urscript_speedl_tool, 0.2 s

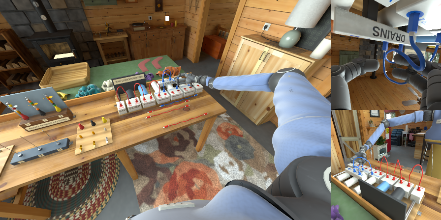R 104 599 1002, -83 22 51, -51 7 -86, 25, tips 0 -24 159, 15 24 161, -15 23 160. Base. Head -16 46. Camera 762, 0 72 70, 100 0 0

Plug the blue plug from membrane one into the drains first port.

speedl(in_tool([0.034, 0.005, -0.220, 0.00, 0.02, 0.00]), a=5)
rq_move(214)
set_thumb([0.000, 0.000, 0.000])
set_index([0.000, 0.000, 0.000])
set_middle([0.000, 0.000, 0.000])
set_base([0.000, 0.000, 0.00])
set_head([0.00, 0.00])
